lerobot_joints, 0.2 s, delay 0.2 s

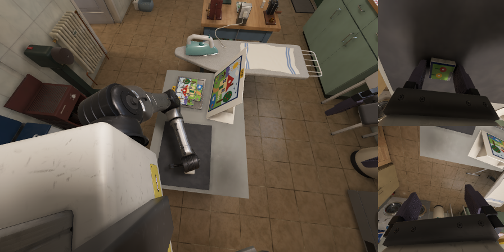R joints 118 8 -94 80 -63 95 -108, 499 43 589, 0 0 -100, 0 100 0, 94. L joints 22 36 -88 121 23 -86 67, 194 104 25, 0 -1 -100, 33 95 0, 60. Torso joints 550. Base. Head 75 69. Camera 174 54 813, 9 35 -93, 97 -26 0
{"right_j1.pos": 117.7, "right_j2.pos": 8.2, "right_j3.pos": -94.0, "right_j4.pos": 80.1, "right_j5.pos": -63.1, "right_j6.pos": 94.7, "right_j7.pos": -107.9, "right_grip.pos": 100, "left_j1.pos": 21.8, "left_j2.pos": 35.5, "left_j3.pos": -87.8, "left_j4.pos": 120.6, "left_j5.pos": 22.9, "left_j6.pos": -85.8, "left_j7.pos": 67.3, "left_grip.pos": 64, "t1.pos": 550.0, "forward.pos": 0.0, "left.pos": 0.0, "turn_left.pos": 0.0, "pan.pos": 75.0, "tilt.pos": 68.7}

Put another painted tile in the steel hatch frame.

{"right_j1.pos": 117.7, "right_j2.pos": 8.1, "right_j3.pos": -94.0, "right_j4.pos": 80.1, "right_j5.pos": -63.1, "right_j6.pos": 94.7, "right_j7.pos": -107.9, "right_grip.pos": 100, "left_j1.pos": 21.8, "left_j2.pos": 35.6, "left_j3.pos": -87.8, "left_j4.pos": 120.7, "left_j5.pos": 22.9, "left_j6.pos": -85.9, "left_j7.pos": 67.3, "left_grip.pos": 38, "t1.pos": 550.0, "forward.pos": 0.0, "left.pos": 0.0, "turn_left.pos": 0.0, "pan.pos": 75.0, "tilt.pos": 68.6}
